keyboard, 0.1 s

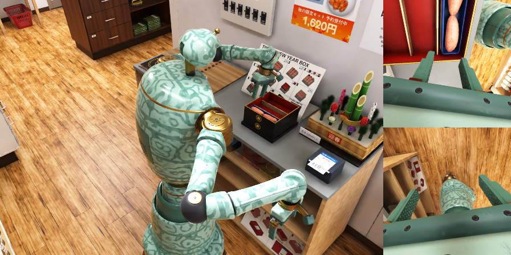R 270 954 612, 1 100 1, -72 1 -69, 110. L 302 933 1340, -18 98 -12, -84 -22 -50, 46. Base. Camera 1112, -2 65 76, 100 4 0

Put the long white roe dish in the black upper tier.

L> a13 f2 w19 e3 l1 z4
